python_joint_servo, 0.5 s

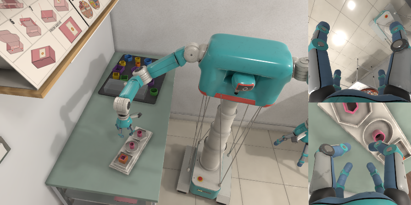R joints 17 58 -6 85 59 -98 12, 415 -547 966, 1 0 -100, 99 -15 1, 48, tips 0 -31 123, 31 0 123, 0 31 123, -31 0 123. L joints 87 54 -60 93 -81 104 -31, 474 213 1223, 0 0 -100, 0 -100 0, 126, tips 0 73 123, 73 0 123, 0 -73 123, -73 0 123. Torso joints 579. Base. Camera 1098 -182 1929, -69 -20 -69, -29 96 1
right.servo_j([0.303, 1.019, -0.098, 1.480, 1.030, -1.717, 0.210])
right.gripper.move(0.048)
right.move_thumb(0.000, -0.031, 0.123)
right.move_index(0.031, 0.000, 0.123)
right.move_middle(0.000, 0.031, 0.123)
right.move_ring(-0.031, 0.000, 0.123)
left.servo_j([1.518, 0.946, -1.046, 1.629, -1.414, 1.812, -0.538])
left.gripper.move(0.126)
left.move_thumb(0.000, 0.073, 0.123)
left.move_index(0.073, 0.000, 0.123)
left.move_middle(0.000, -0.073, 0.123)
left.move_ring(-0.073, 0.000, 0.123)
torso.move(0.579)
base.move(0.000, 0.000, 0.000)

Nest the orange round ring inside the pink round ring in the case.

right.servo_j([-0.207, 1.125, 0.213, 1.791, 1.157, -1.649, 0.204])
left.servo_j([1.518, 0.947, -1.046, 1.631, -1.414, 1.812, -0.537])
